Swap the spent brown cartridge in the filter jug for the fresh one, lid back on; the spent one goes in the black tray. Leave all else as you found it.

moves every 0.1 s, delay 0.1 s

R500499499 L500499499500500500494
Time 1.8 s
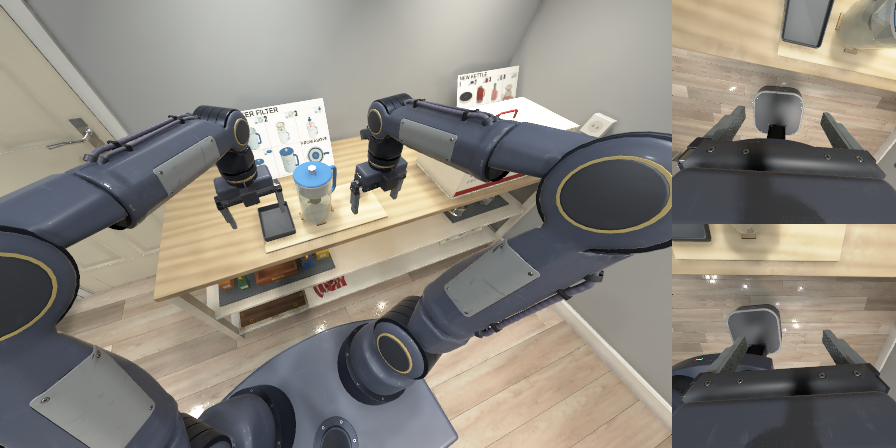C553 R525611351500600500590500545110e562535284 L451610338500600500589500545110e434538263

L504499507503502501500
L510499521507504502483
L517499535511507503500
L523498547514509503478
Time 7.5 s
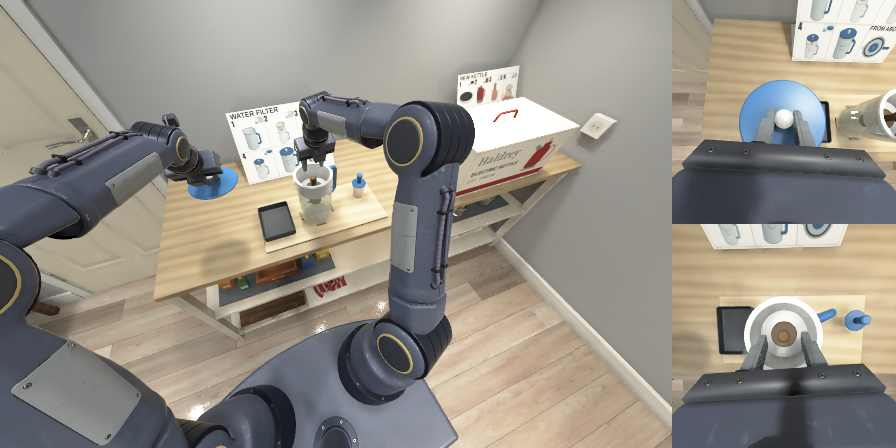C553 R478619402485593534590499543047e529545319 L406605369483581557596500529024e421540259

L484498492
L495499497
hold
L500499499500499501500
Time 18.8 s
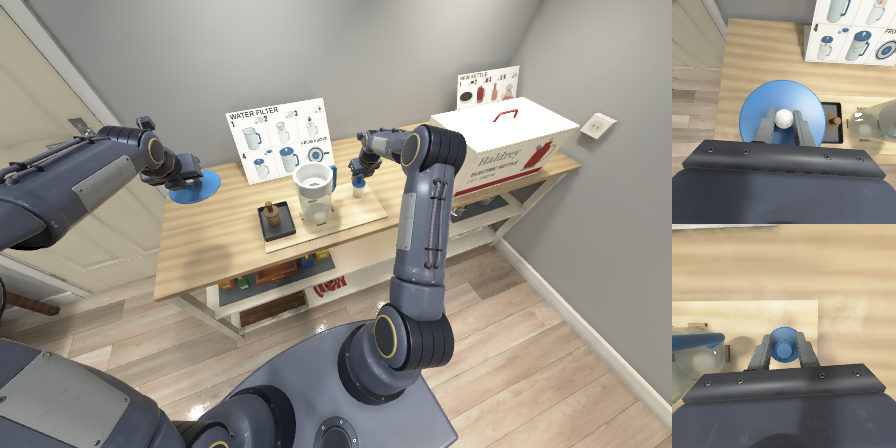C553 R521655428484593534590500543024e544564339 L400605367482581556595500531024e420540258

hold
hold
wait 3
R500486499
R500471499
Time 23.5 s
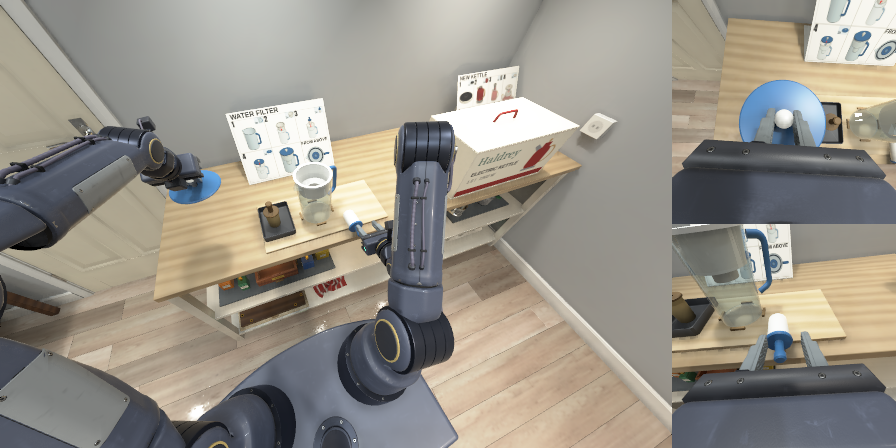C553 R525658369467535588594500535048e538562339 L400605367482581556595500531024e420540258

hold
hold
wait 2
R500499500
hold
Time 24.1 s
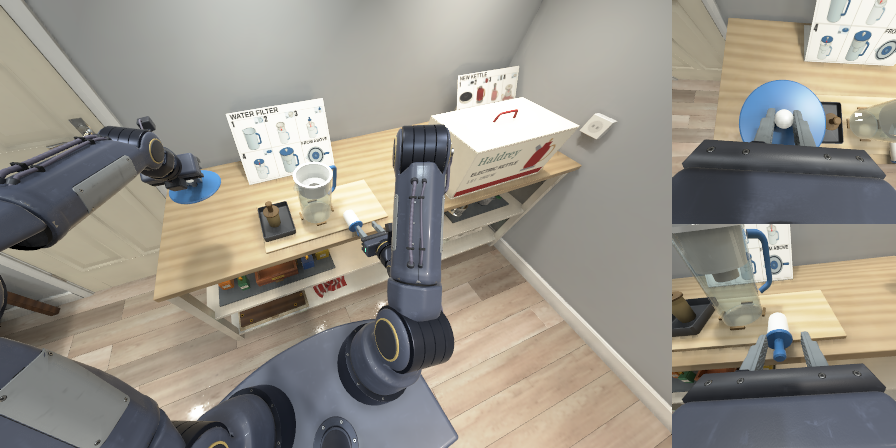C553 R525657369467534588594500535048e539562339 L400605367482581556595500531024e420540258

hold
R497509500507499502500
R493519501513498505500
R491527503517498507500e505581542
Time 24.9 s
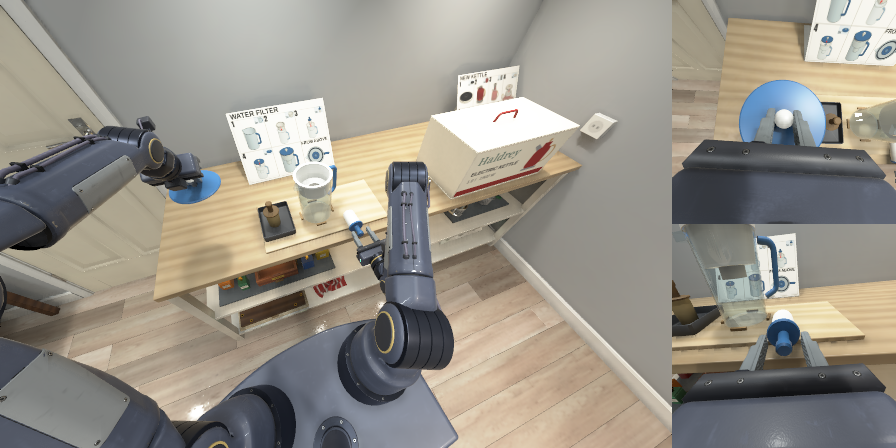C553 R520669373461505592592501539048e545598355 L400605367482581556595500531024e420540258

R497502506503500501460e511505500
R499499501501500500460e506501499
R500499499500500500472
R500499499
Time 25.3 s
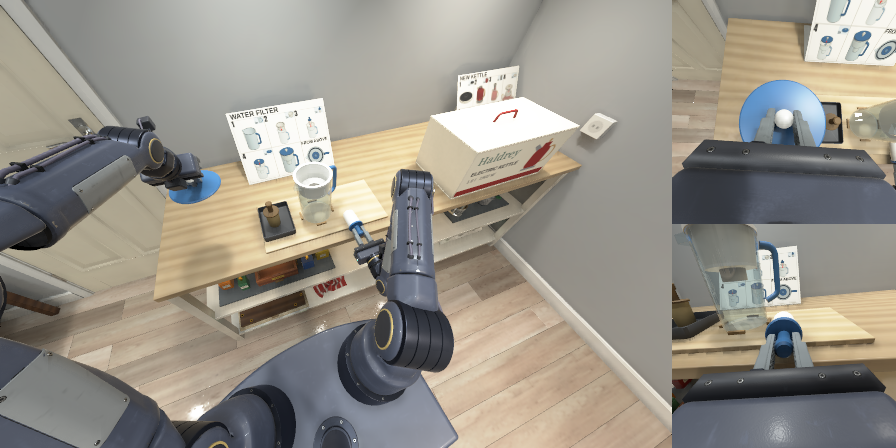C553 R519670375461500592592500539023e548600354 L400605367482581556595500531024e420540258

hold
hold
hold
Re510501498
R499500499e530503494
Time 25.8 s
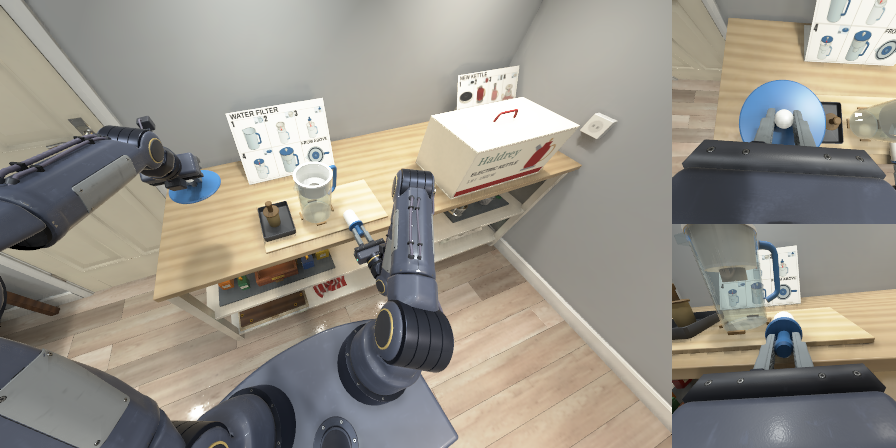C553 R519670375461500592592500539023e550600354 L400605367482581556595500531024e420540258

R500500499e544503490
Re551506485
Re550508482
Re547510480
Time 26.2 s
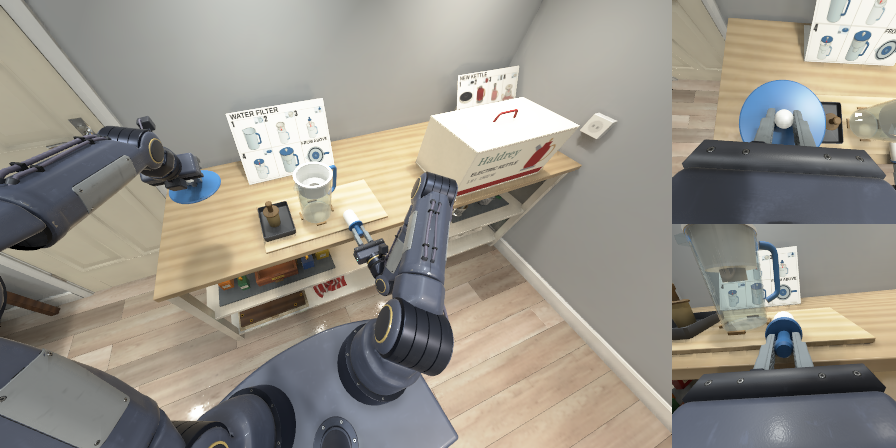C553 R519670375461500592592501539023e569603349 L400605367482581556595500531024e420540258

Re546513477
Re545515474
Re545519470
Re541522468
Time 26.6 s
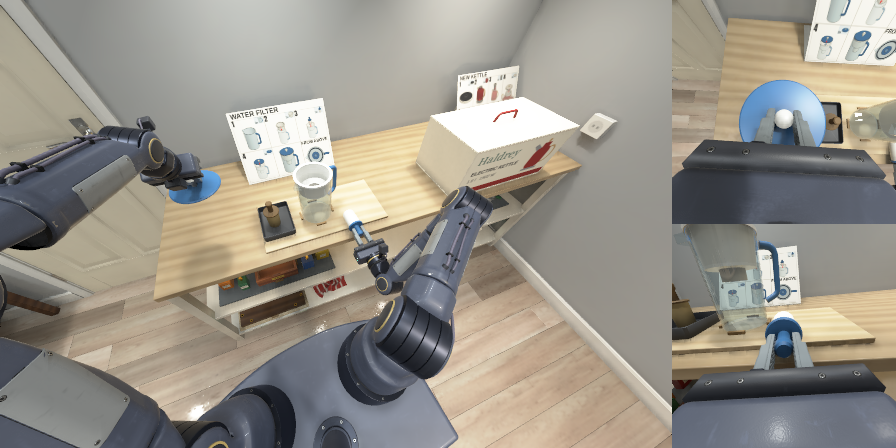C553 R519670375461500592592500539023e588609338 L400605367482581556595500531024e420540258

Re537523466 Le500499501
Re534527464
Re532530460
Re528533458
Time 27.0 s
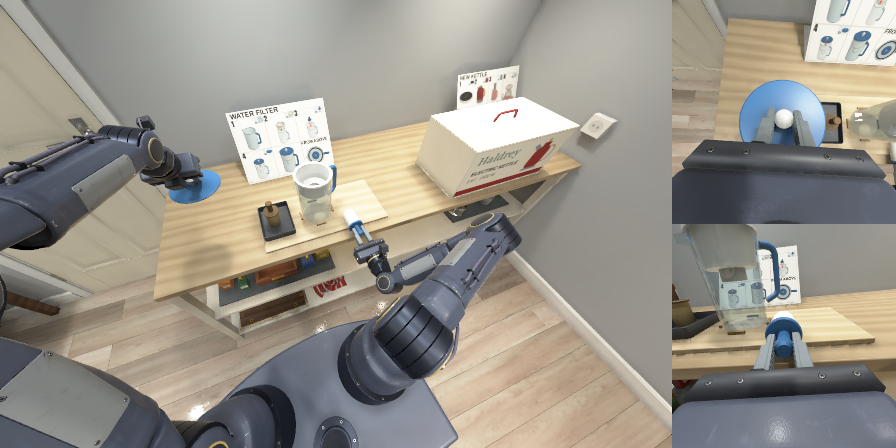C553 R519670375461500592592500539023e602621323 L400605367482581556595500531024e420540258

Re523534457
Re519537454
Re515539452
Re508540453
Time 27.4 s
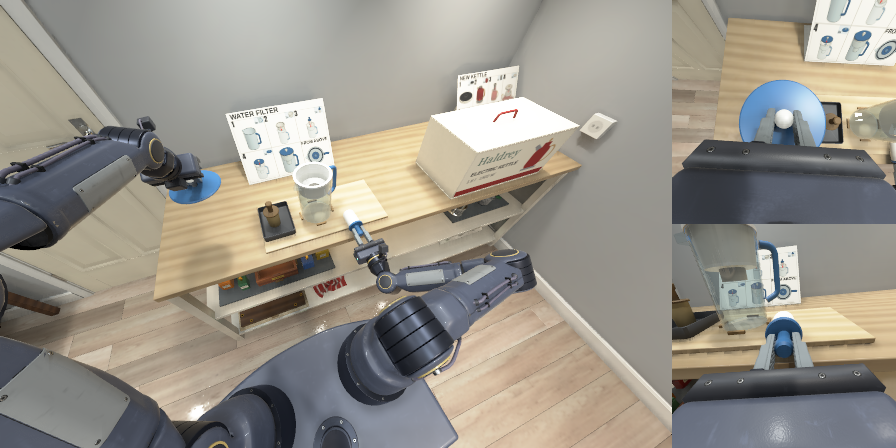C553 R519670375461500592592500539023e610636305 L400605367482581556595500531024e420540258

Re502541453
Re497543451
Re491542453
Re486540456
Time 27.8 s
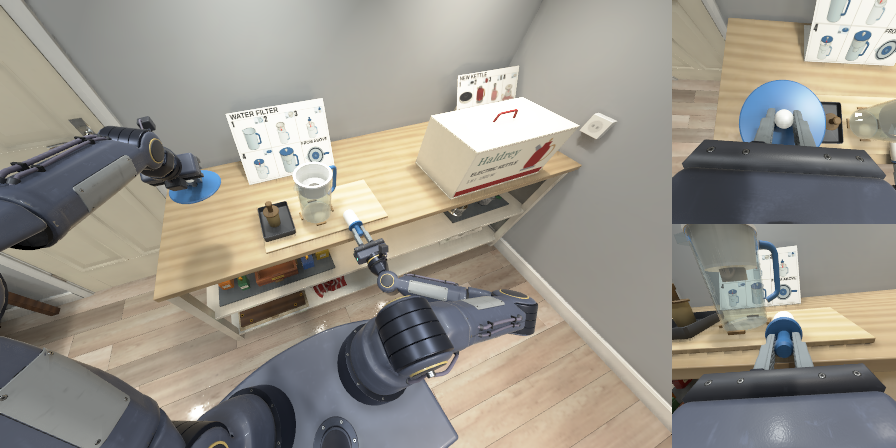C553 R519670375461500592592500539023e609653286 L400605367482581556595500531024e420540258

Re481539458
R500499499e479534463
R500491499498500499500e497505492
R500479499495500498500e518471524
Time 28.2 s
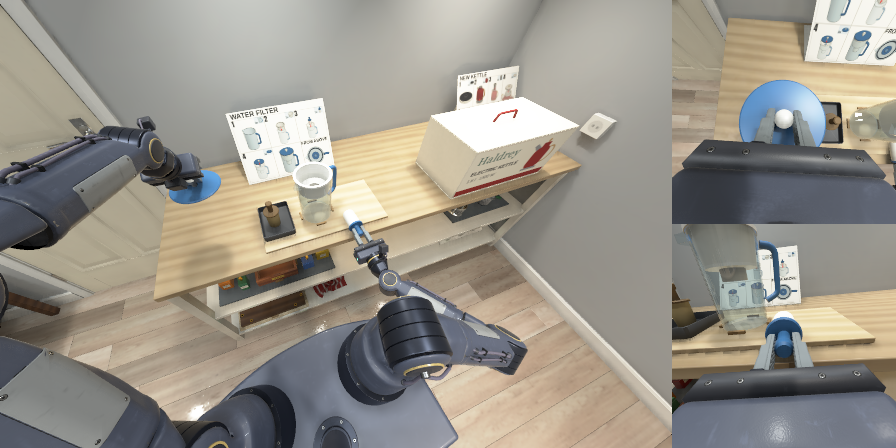C553 R519670376461500592592501539023e603664273 L400605367482581556595500531024e420540258

R500467501490500496500e531440551
R500462502486500494500
R499459502484500493500
R499461502484501494500
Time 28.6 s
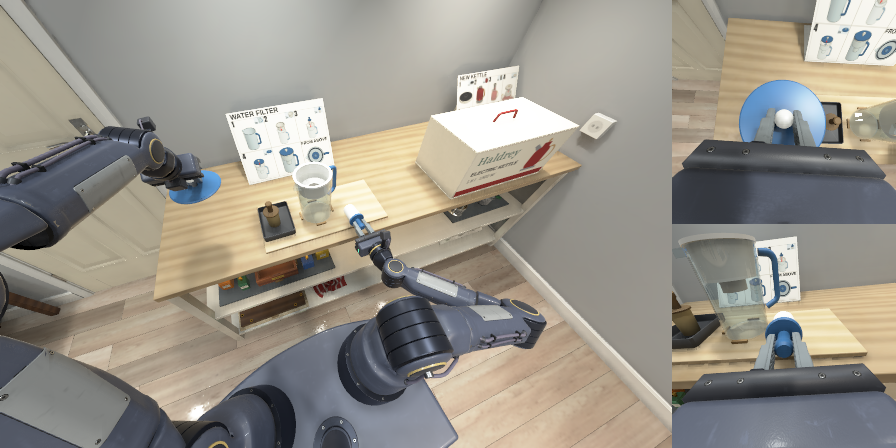C553 R519657376461518590592500539023e614632296 L400605367482581556595500531024e420540258

R499461502484501494500e496396533
R500463501485500494500e486397513
R500464501486500494500e477397498
R499467501487501495500e468404488
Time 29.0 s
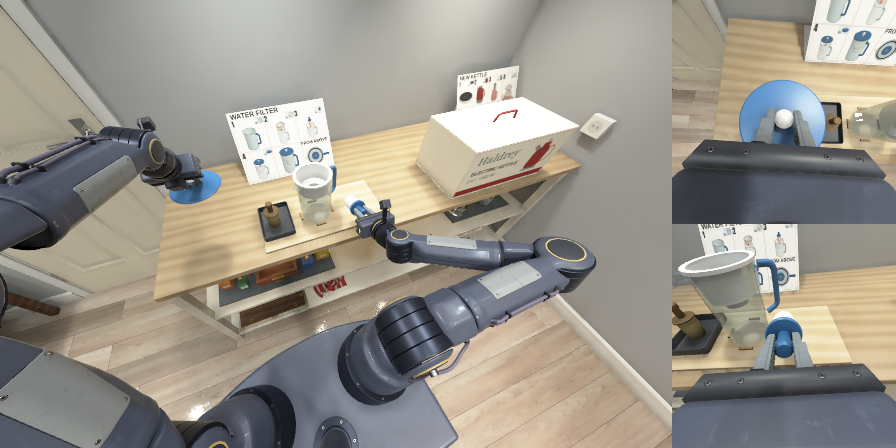C553 R519641377464541584592501539023e609588303 L400605367482581556595500531024e420540258

R498469502488501495500e460411481
R498470501488500495500e450416473
R498475501491500496500e449432473
R498481501493500498500e450447477
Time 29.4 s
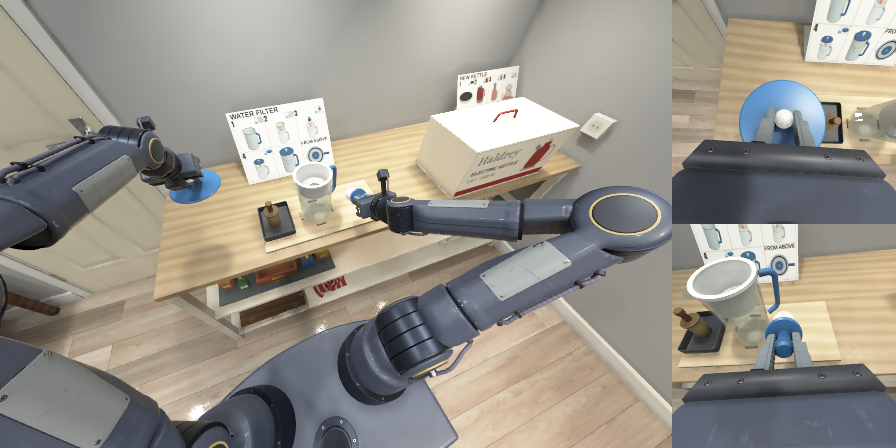C553 R519629378469558575592500538023e590554293 L400605367482581556595500531024e420540258

R498485501494501498500e453460481
R498485502495501498500e462472485
R497484502495500498500e477485490
R497484502495500498500
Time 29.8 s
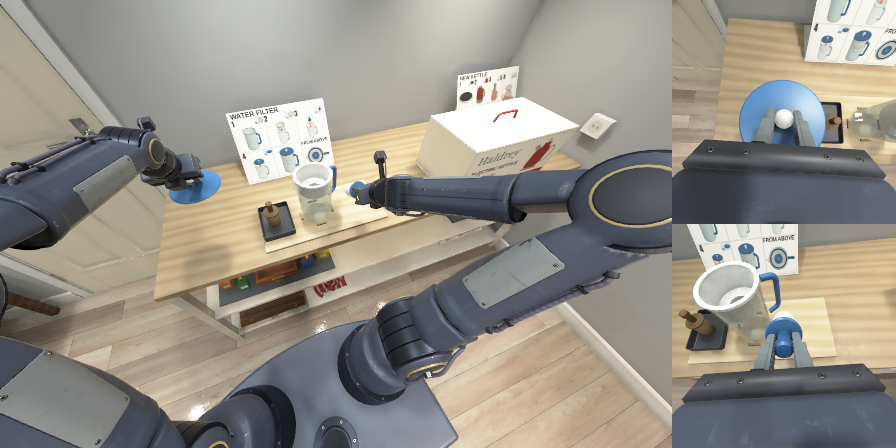C553 R518623380471565570593500537023e575541287 L400605367482581556595500531024e420540258

R496480503493501497500
R491472506488501495500
R485467508484500494500
R480470508484499495500e494508535
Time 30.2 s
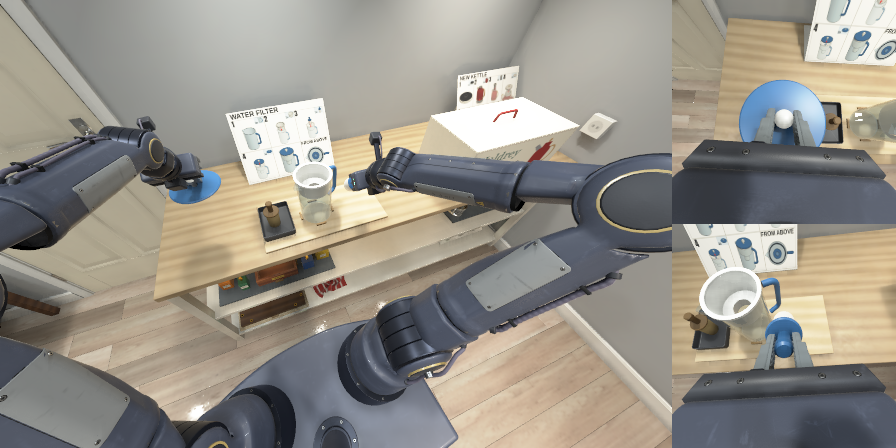C553 R515613382476576560593500536023e579546294 L400605367482581556595500531024e420540258

R480476508487500496500e492510539
R480480510488500495500
R478482512488500495500
R474484513487500495500
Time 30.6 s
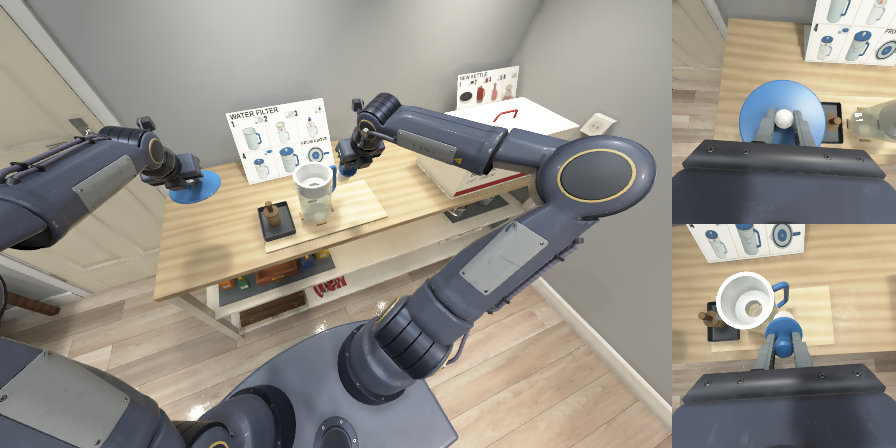C553 R507604386482588543593501537023e575551312 L400605367482581556595500531024e420540258

R469486515486501494500
R464487517484501493500
R462493518483500493500
R463499518484500493500
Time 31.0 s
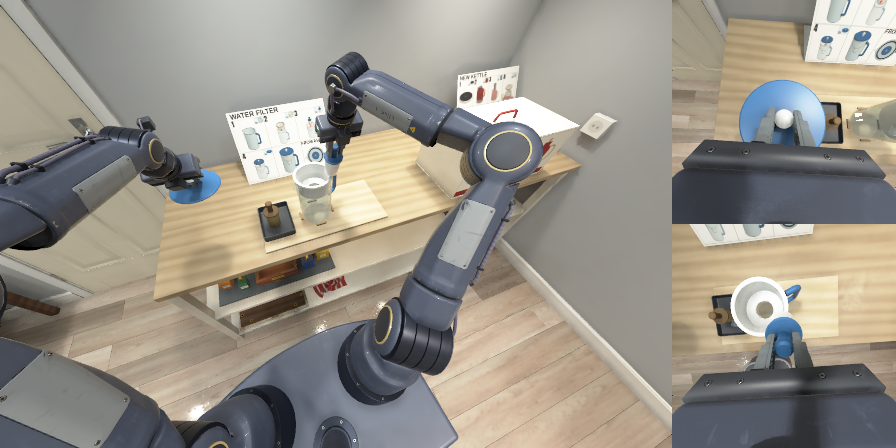C553 R494599393491597522594501535023e555561334 L400605367482581556595500531024e420540258

R467504515486500494500
R471505512488501495500
R480505508492501496500
R491502503
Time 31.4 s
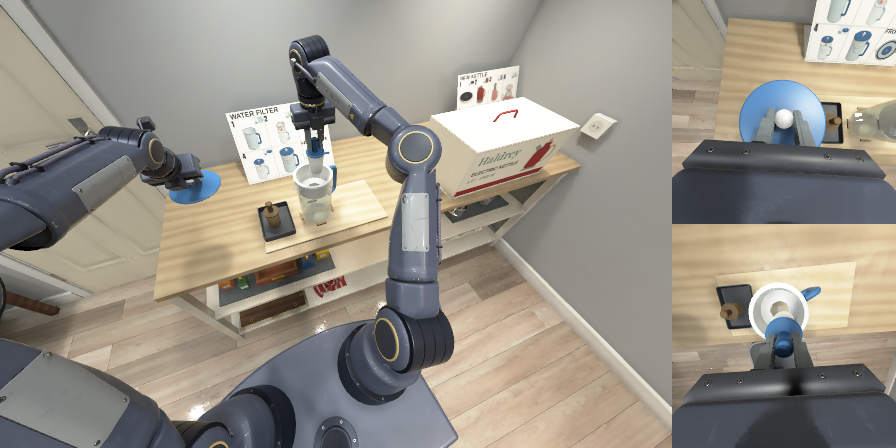C553 R481601399499600502594500535023e528570343 L400605367482581556595500531024e420540257

R499499500499500500500
R502498499
hold
hold
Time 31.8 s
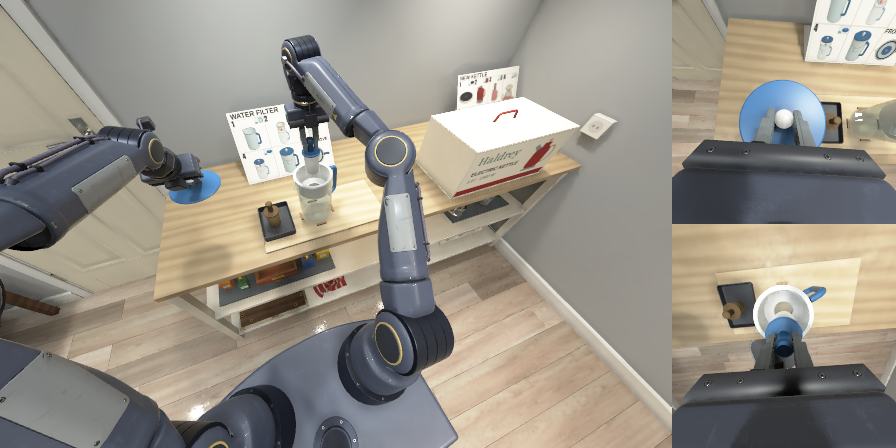C553 R479601400500600500594500535023e526571344 L400605367482581556595500531024e420540258

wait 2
R501499498
hold
R501499498
hold
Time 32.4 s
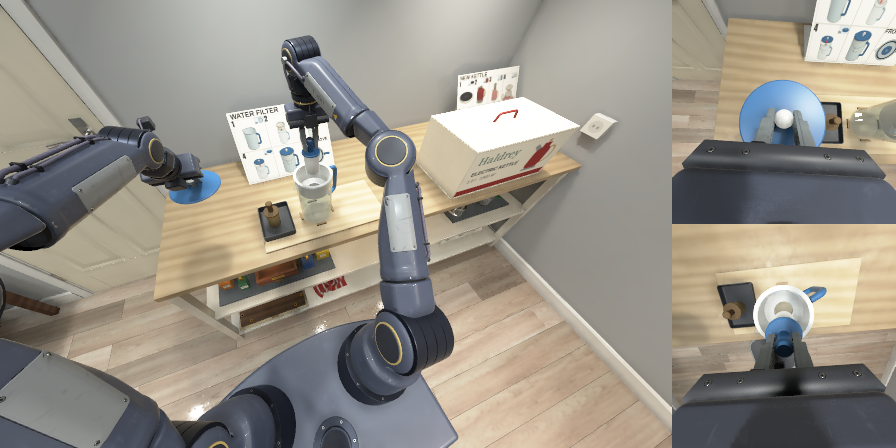C553 R480601400500600500594500535023e527571344 L400605367482581556595500531024e420540258

hold
R501511498501500500500
R501524498502500501500
R502535498502500501500
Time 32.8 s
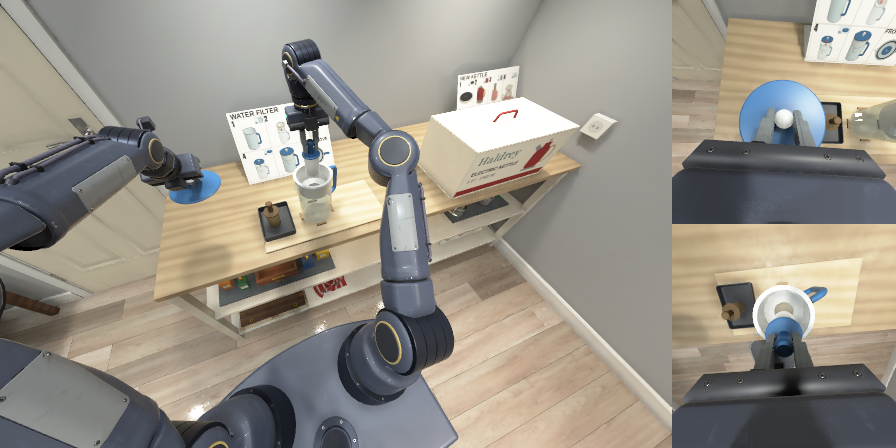C553 R480606400500600501594500535023e531571345 L400605367482581556595500531024e420540258

R501536498
R500532498
R499525499
R500525499
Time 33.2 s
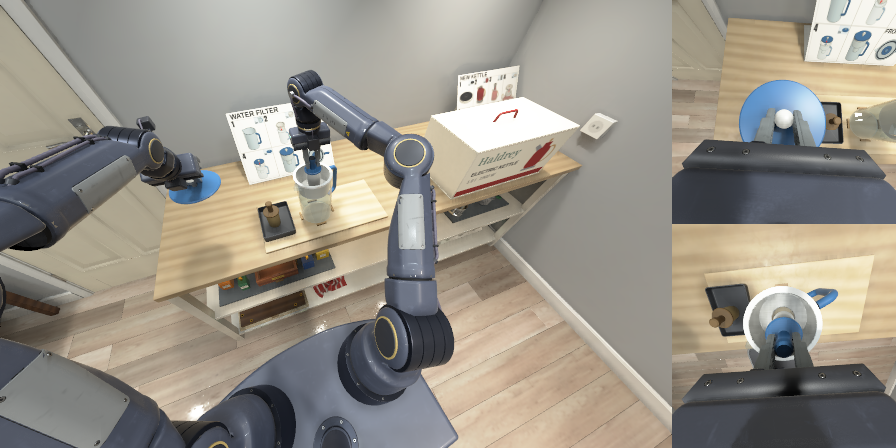C553 R480620400499600502594500535023e538575347 L400605367482581556595500531024e420540258

R500528499
R501532498
R500534498
R501526499
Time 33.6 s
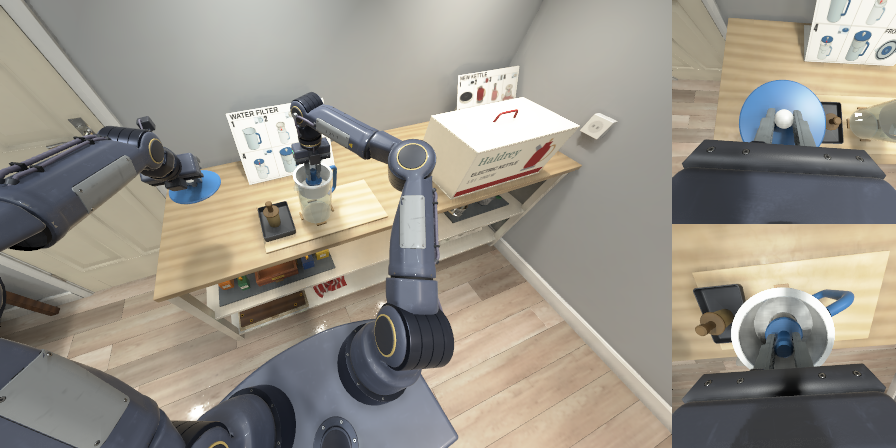C553 R480633400499600502594500535023e541579349 L400605367482581556595500531024e420540258

R500518499500500500525
R500508499
hold
hold
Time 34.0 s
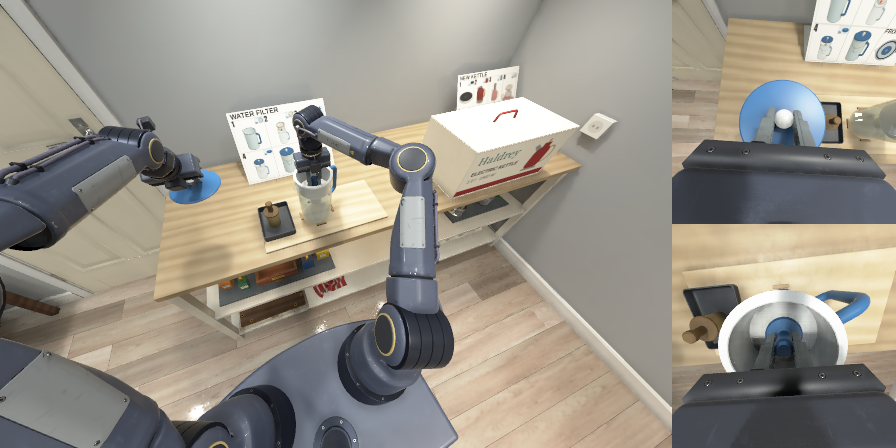C553 R480638400499600502594500535025e542581350 L400605367482581556595500531024e420540258

hold
hold
hold
hold
hold
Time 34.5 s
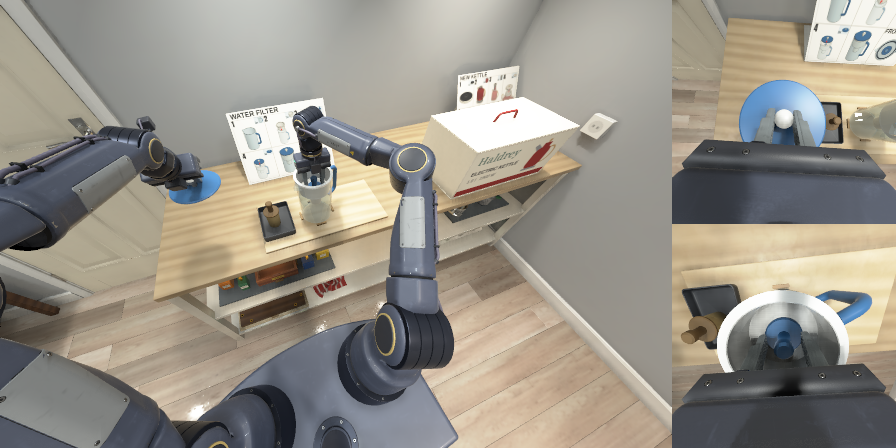C553 R480638400499600502594500535048e542581350 L400605367482581556595500531024e420540258

R500486499 L512500504500501500500
R501471499 L525500510500502500500
R503457500501502500500 L539501515500503500500
R508452502502505500500 L546501519500504500500
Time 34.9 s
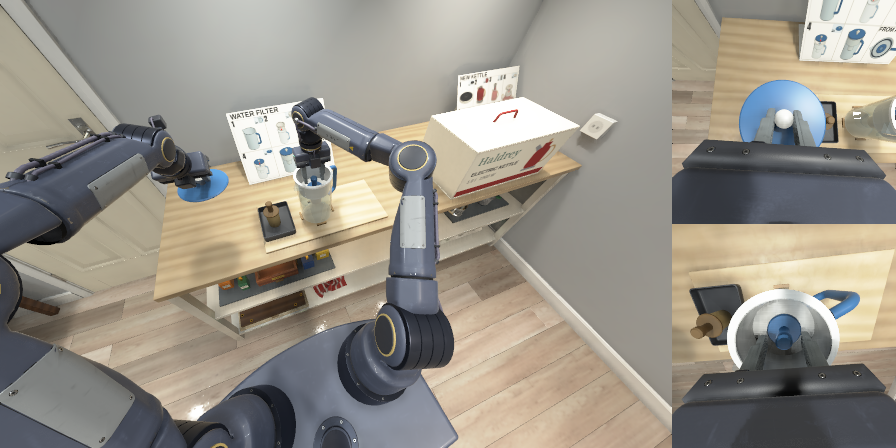C553 R480628400499600502594500534048e540577348 L410606371483581556596500529024e423540261

R521458508503507501500 L549502521501505500500
R536470514504509501500 L550502521501505500500
R547482518504510501500 L551502520500505500500
R549490519504509500500 L550502520500505500500
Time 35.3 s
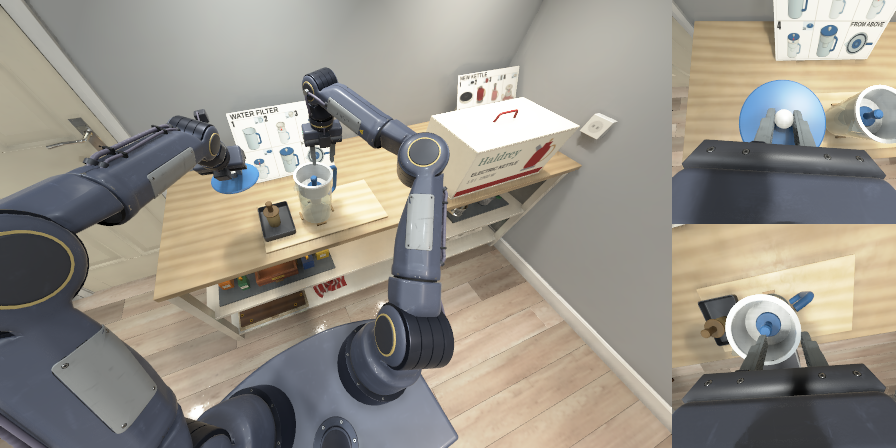C553 R493615406498600508597500522048e546572344 L430607380487581557598500522024e431543270

R550494520504509500500 L550502521501505500500
R548495520504509500500 L550502521501505500500
R541495516503508501500 L550501521500505500500
R529496510502505500500 L549501520500505500500
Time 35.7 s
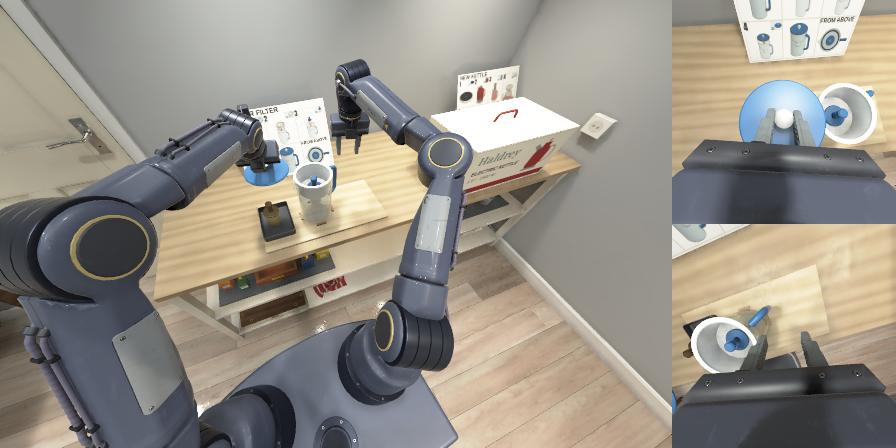C553 R512613414499599513599500510048e555571342 L451608389491581558599500515024e441548279

R515497505 L549502520501505500500
R505498501501501500500 L549503520501504499500
L546506519500504499500
L542511517500504500500
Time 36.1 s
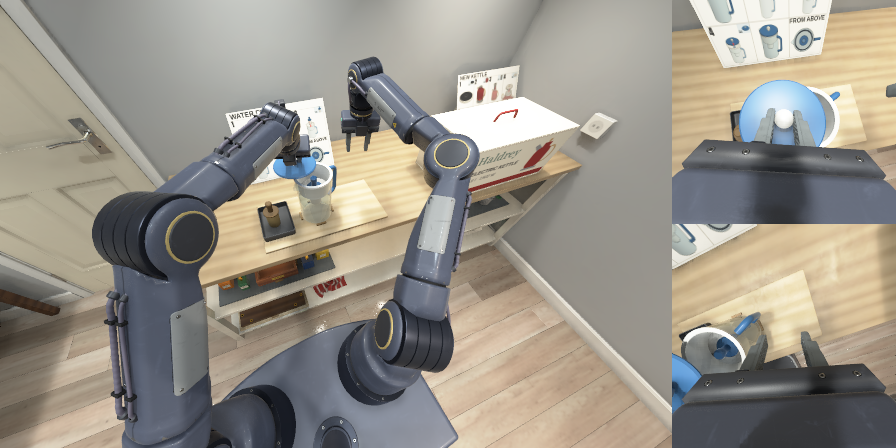C553 R517613416499599514600500508048e556571341 L471610399495581558600500509024e452557289

L527517510
L514520504501501500500
L503513501
L500503499
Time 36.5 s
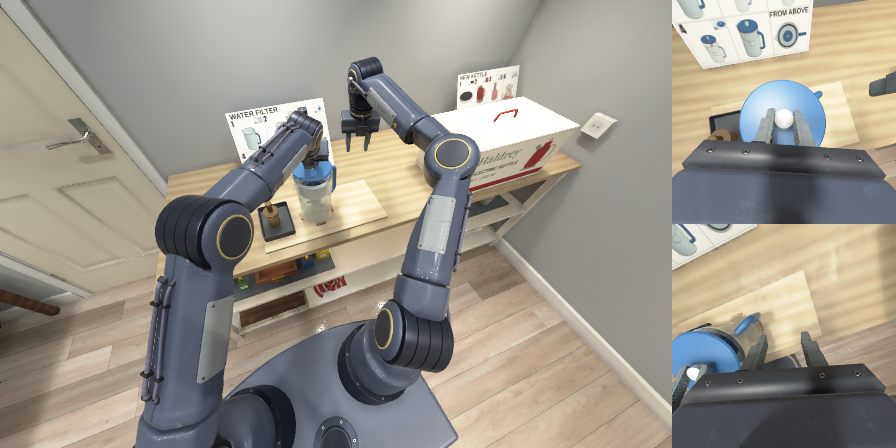C553 R516613416499599514600500508048e556571341 L479617402496581559600500507024e457563293

hold
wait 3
R499499498
R498498498 L498499498
hold
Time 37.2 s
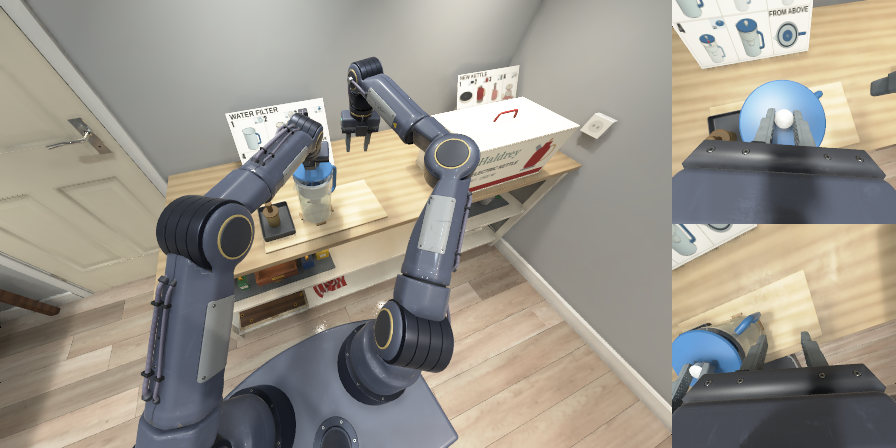C553 R516613416499599514600500508048e556571341 L479617402496581559600500507024e456563293

hold
hold
L500504498
L500509498
L499511498
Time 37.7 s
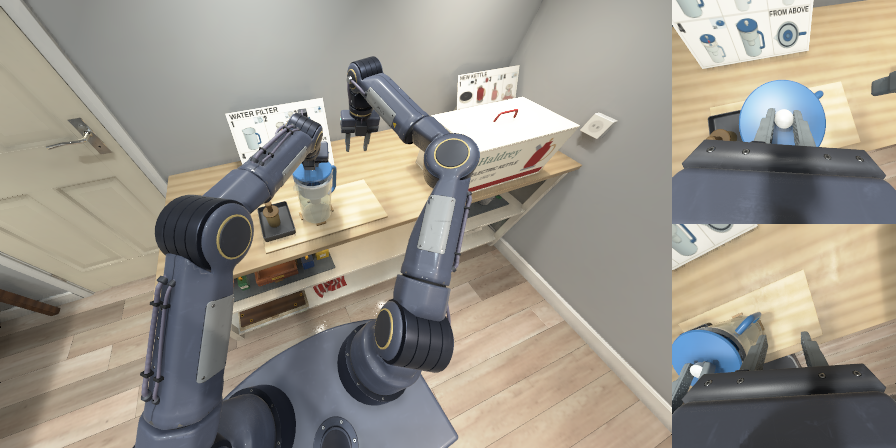C553 R516612416499599514600500508048e556571341 L479619402496581559600500507024e456563293

L499508499
L499508498
L500507499500500500531
L500504499
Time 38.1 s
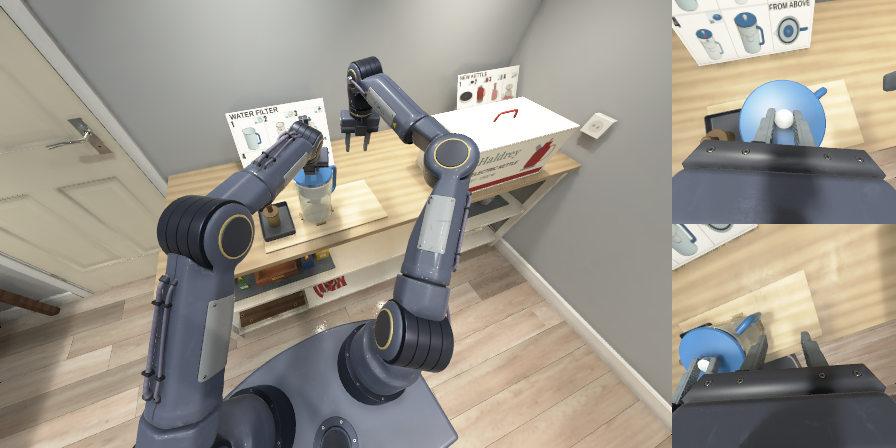C553 R516613416499599514600500508048e556571341 L478623402496581559600500507024e457563293

hold
hold
hold
hold
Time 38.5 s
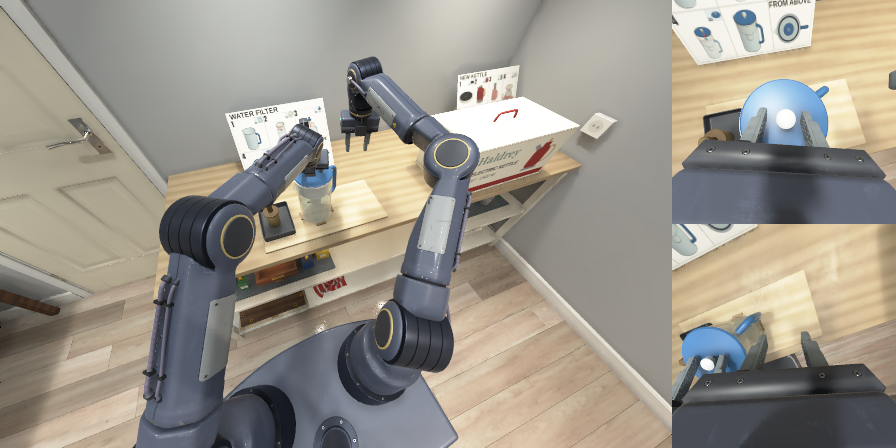C553 R516613416499599514600500508048e556571341 L479623402496581559600500507055e457563293

hold
hold
L500485492
L500470486
R500499498 L500455481
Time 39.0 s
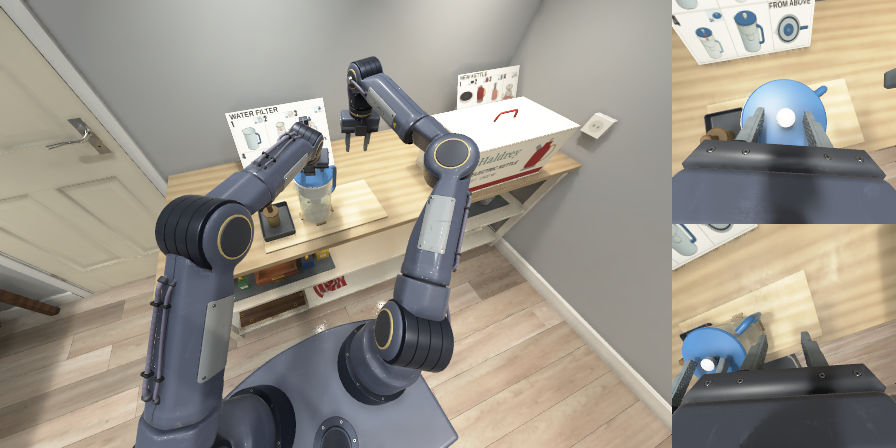C553 R516613416499599514600500508048e556571341 L479618399496581559600500507055e456560291

L501451479
L501455482
L500465486
L499482493
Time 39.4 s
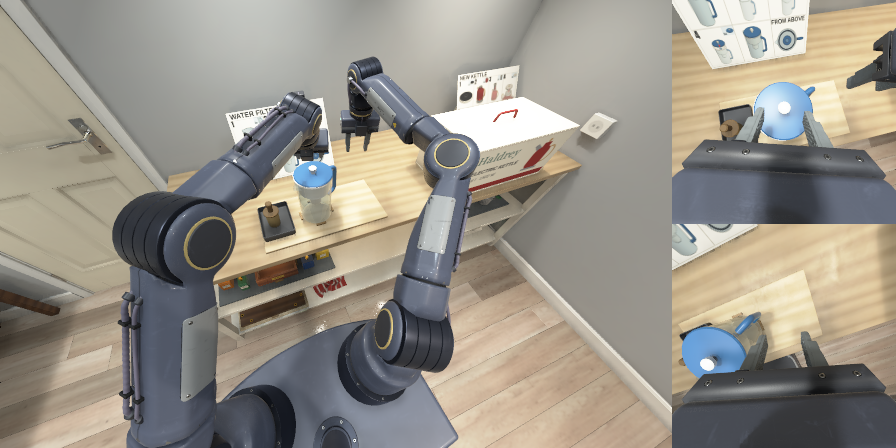C553 R516613416499599514600500508048e556571341 L479600393496581559600500507055e455553284

R499499499 L499493497
hold
hold
hold
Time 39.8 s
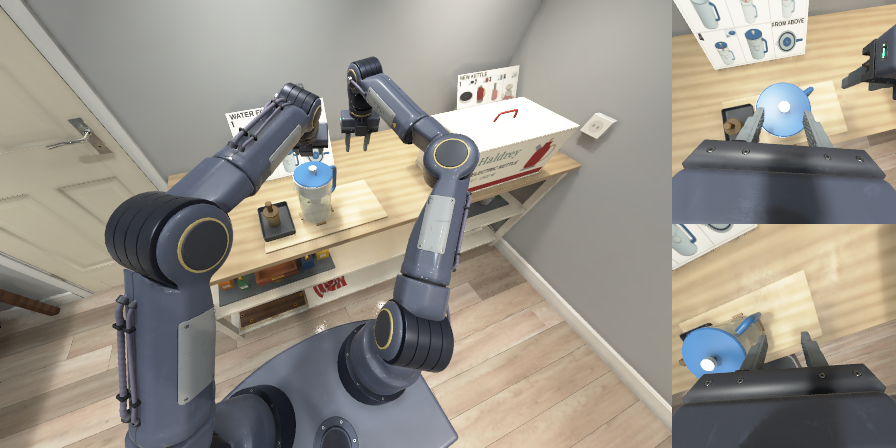C553 R516613416499599514600500508048e556571341 L479599392496581559600500507055e455553284

hold
hold
hold
hold
